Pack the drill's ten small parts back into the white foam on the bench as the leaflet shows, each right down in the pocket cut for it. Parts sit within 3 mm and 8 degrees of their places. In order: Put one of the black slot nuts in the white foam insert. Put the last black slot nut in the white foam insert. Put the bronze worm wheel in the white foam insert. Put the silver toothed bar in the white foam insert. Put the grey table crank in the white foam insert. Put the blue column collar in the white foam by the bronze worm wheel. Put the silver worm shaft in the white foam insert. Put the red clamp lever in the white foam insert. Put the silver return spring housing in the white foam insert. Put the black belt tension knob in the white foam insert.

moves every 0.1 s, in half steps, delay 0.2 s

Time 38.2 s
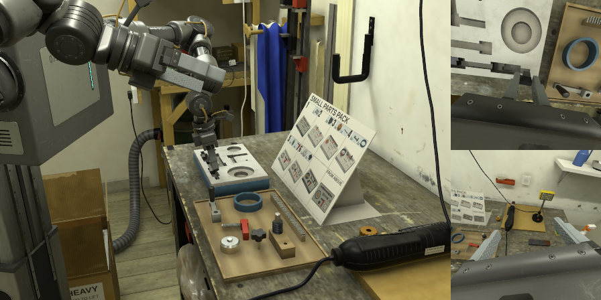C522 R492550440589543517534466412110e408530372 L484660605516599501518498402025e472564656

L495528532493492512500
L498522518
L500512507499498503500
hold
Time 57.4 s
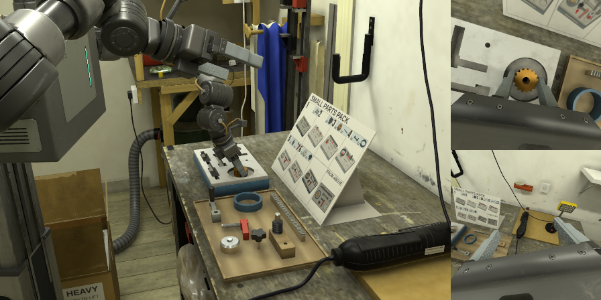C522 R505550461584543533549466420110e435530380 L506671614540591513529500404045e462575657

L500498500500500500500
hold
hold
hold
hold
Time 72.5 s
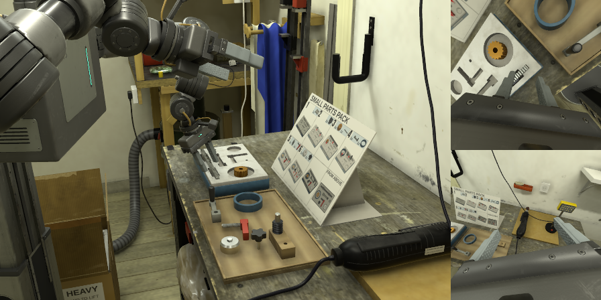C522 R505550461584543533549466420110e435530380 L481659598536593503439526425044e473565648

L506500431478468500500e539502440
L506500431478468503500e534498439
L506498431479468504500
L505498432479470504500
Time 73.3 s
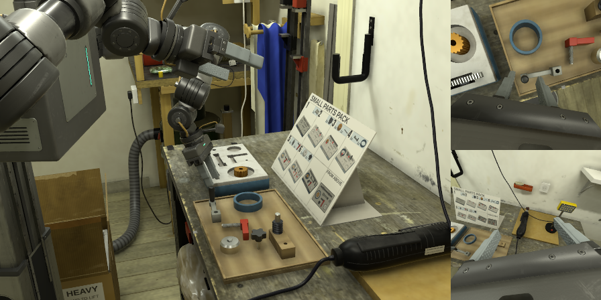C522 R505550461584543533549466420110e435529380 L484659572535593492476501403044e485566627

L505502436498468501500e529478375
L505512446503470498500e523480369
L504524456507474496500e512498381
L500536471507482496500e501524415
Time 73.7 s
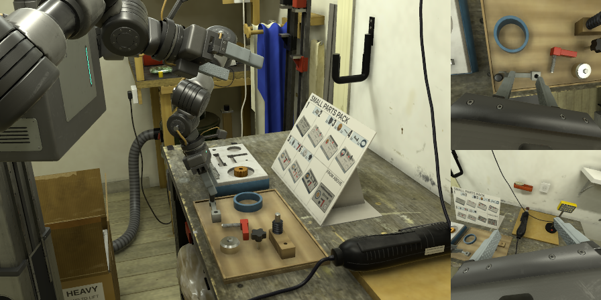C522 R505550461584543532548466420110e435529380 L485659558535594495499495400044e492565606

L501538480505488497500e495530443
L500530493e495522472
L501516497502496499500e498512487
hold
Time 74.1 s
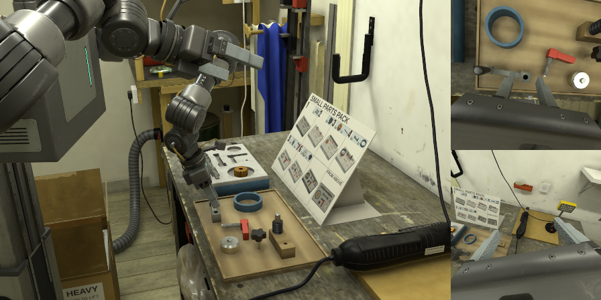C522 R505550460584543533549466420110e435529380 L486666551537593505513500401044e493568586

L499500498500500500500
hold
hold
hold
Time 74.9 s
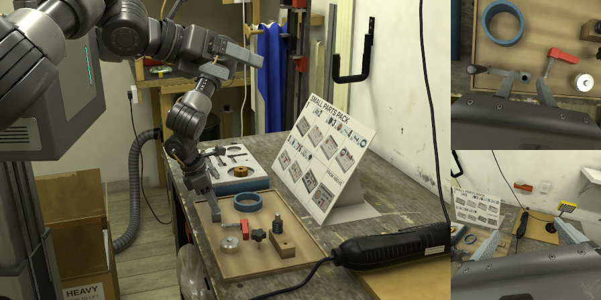C522 R505550461584543533549466420110e435529380 L486669551537593505514500401044e492571586

L498518501
L498510501
L499504498
hold
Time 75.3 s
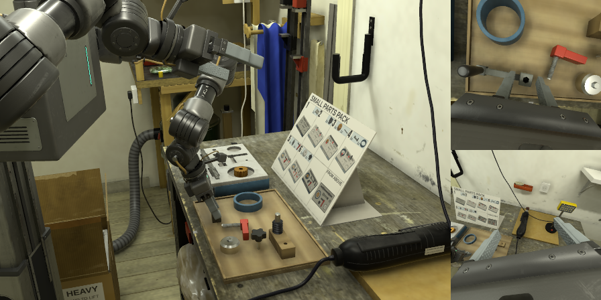C522 R505550461584543533549466420110e435529380 L486673551537593505513500401044e491574587

L500500500
L500500500500500500460
L500500500500500500460
L500500500500500500460
L498500501500500500460
hold
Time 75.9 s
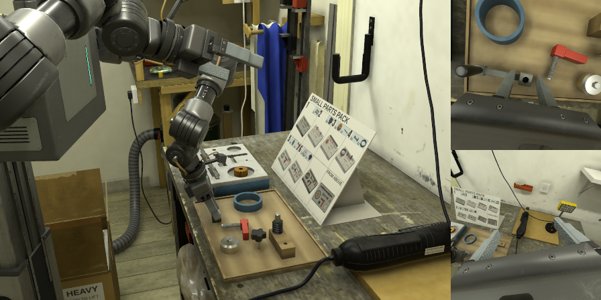C522 R505550461584543533549466420110e435529380 L486674551537593505513500401040e491574587

hold
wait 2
L499484503
L501466504
L502438513496500501500
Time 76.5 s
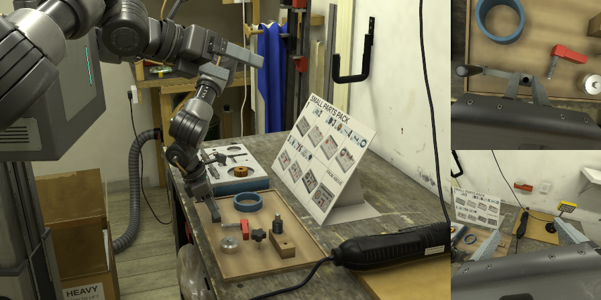C522 R505550461584543533549466420110e435529380 L486674551537593505513500401026e491574587

L501418523493502500500
L503424541490502499500
L503448558488502501500e497450600
L504472577488502501500e481474630
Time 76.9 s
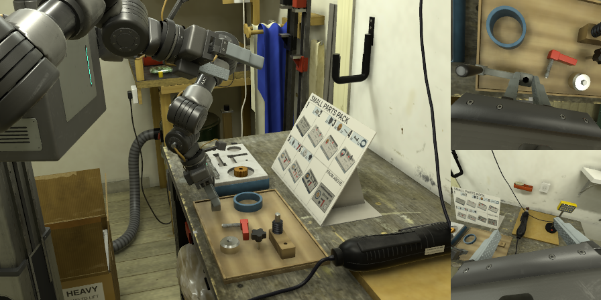C522 R505550460584543533549466420110e435529380 L486663553537593502513497401025e493566592

L505488590493500500500
L507498604497496499500
L506500609503494501500
L504500610507492500500
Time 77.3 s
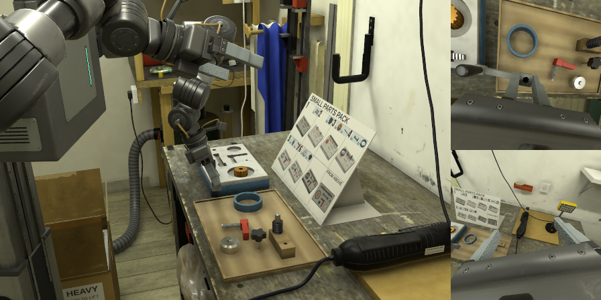C522 R505550461584543533549466420110e435530380 L487656567537593495512490401025e490560616

L504498610511492498500
L507498611512490499500e439492596
L507498611512490499500e433492591
L506500609510490501500e420506592
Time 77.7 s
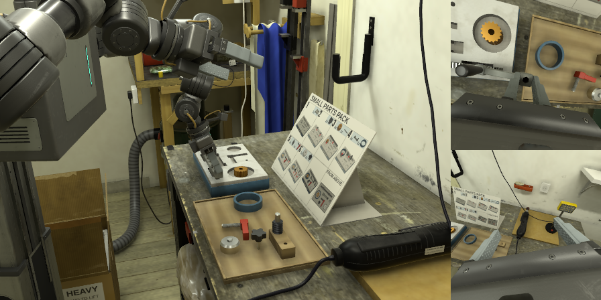C522 R505550461584543533549466420110e435530380 L488656590538593499517493402025e478560642

L505500608509492499500e410510589
L505500600505494497500e406502582
L505500586503496493500e413496568
L502506568501498494500
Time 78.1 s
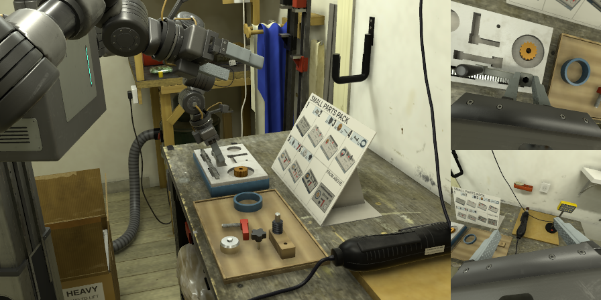C522 R505550461584543533549466420110e435530379 L489656612537593508523499403025e462561661

L502516549499498496500
L502526532
L501530519499500496500
L501520509
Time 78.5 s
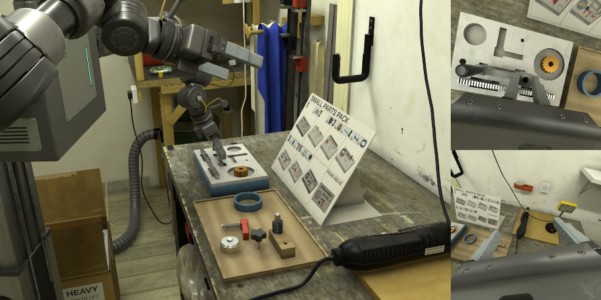C522 R505550461584543533549466420110e435530380 L490659627540591509525499403025e444562673

L499510503
L499502498
hold
hold
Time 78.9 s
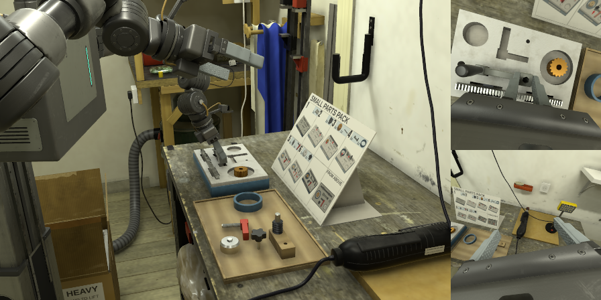C522 R505550461584543533549466420110e435530380 L491662629542590508525498403025e442563674

hold
hold
L498500501501500502500
L499502498
L499504498501500502500
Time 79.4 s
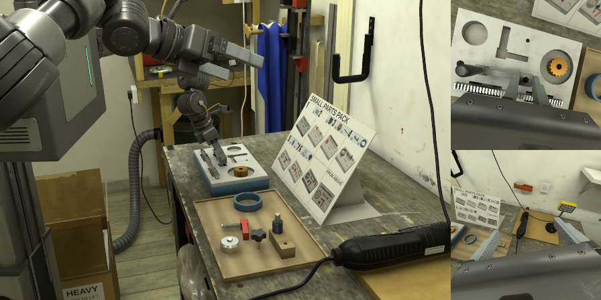C522 R505550461584543533549466420110e435530380 L490663629542591509525498403025e443564674

L496504501
L496504501501500502500
L497504502502500503500
L500504500501500504500
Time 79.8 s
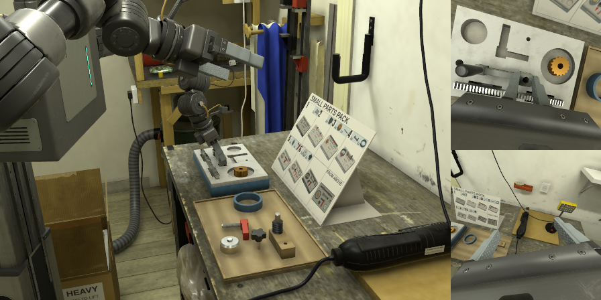C522 R505550461584543533549466420110e435530380 L490664629541591509525498403025e443564673

L502506499502500506500
L502508499502500506500
L502510499502500506500
L500508500
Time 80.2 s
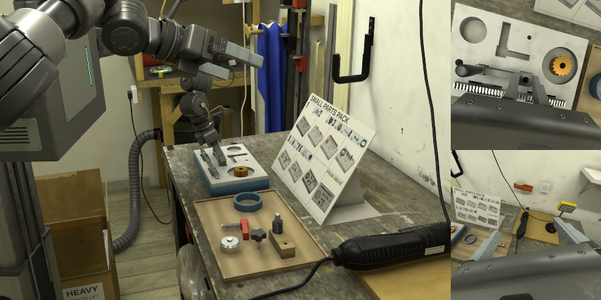C522 R505550461584543533549466420110e435530380 L490665629538592509524500403026e445564672

L500506500
L498504501
hold
hold
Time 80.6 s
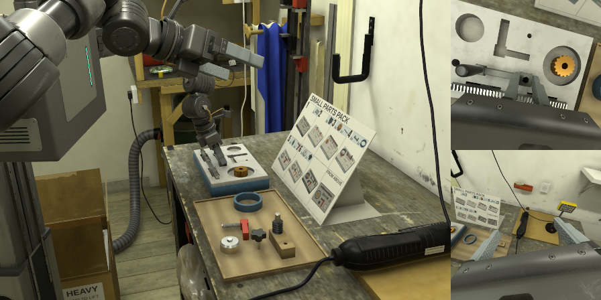C522 R505550461584543533549466420110e435530380 L490667629536593510525501403025e447565671

hold
L500500500500500500515
L500500500500500500510
hold
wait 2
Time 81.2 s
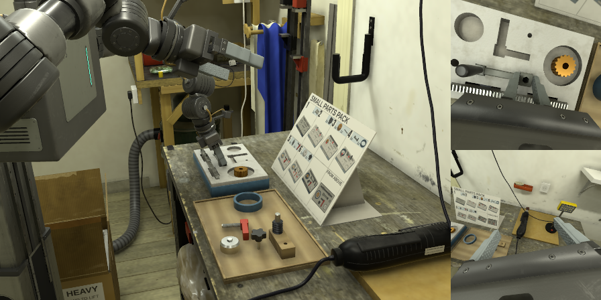C522 R505550461584543533549466420110e435530380 L490667629536593509525500403034e447565671

hold
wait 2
L500486500
L499474498
L501470494
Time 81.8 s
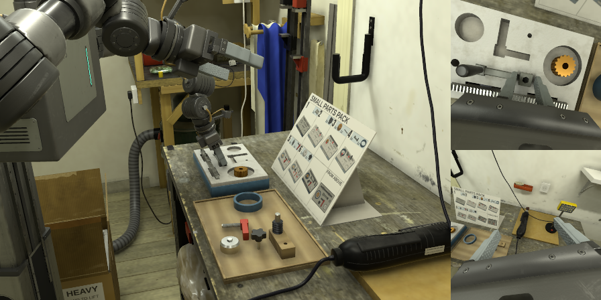C522 R505550461584543533549466420110e435530380 L490667629536593510525501403035e447565671

L504476485500502500500
L510486469501504502500
L517494453503506501540
L523498434502510499540e567500453
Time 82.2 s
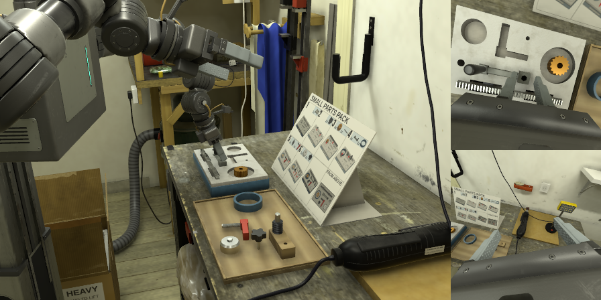C522 R505550461584543533549466420110e435530380 L491662628536593509524500403035e447563671

L526500417500512500540
L533500401500514500540
L534500393497516499540
L536500389497518499530
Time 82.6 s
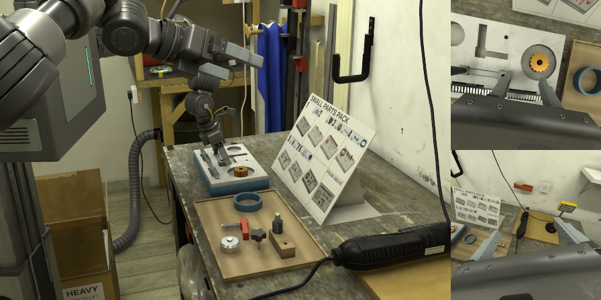C522 R505550461584543533549466420110e435530380 L495662615537593508518501402063e459563663

L535498390497518499500e567506417
L534498393497518499500e561502411
L533500401497516499500
L527510415500514500500
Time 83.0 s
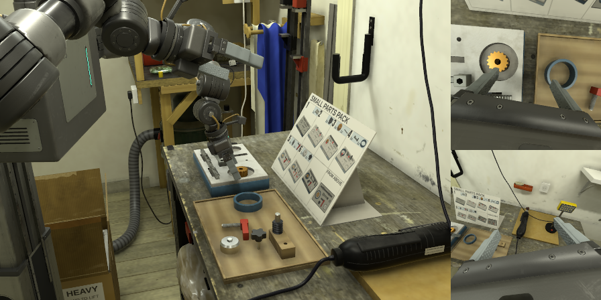C522 R505550461584543532548466420110e435530380 L502662593537593502506500400106e475565646

L523518430502510499500
L515526451502506499500
L510530469500504500500
L506524484
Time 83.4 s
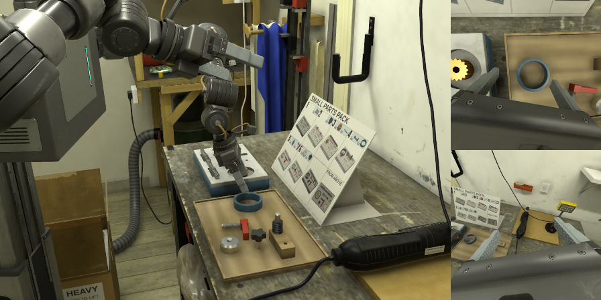C522 R505550460584543533548466420110e435530380 L509664574537593498496500400106e484568628

L501512494
hold
hold
hold
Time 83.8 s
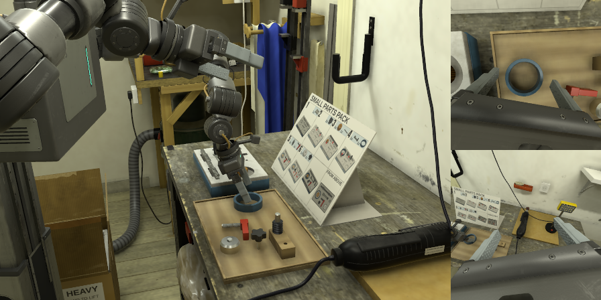C522 R505550461584543533549466420110e435530380 L510668571537593498495500400106e485571626

L500512500501500497500
L501524502
L501530502
L501528502
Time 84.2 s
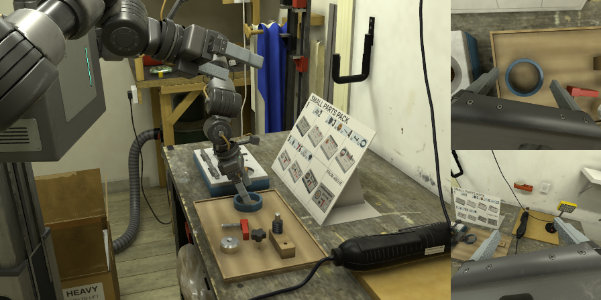C522 R505550461584543533549466420110e435530380 L509670571538592498495500400106e485572626

L500520500500502500500
L500512500
hold
hold
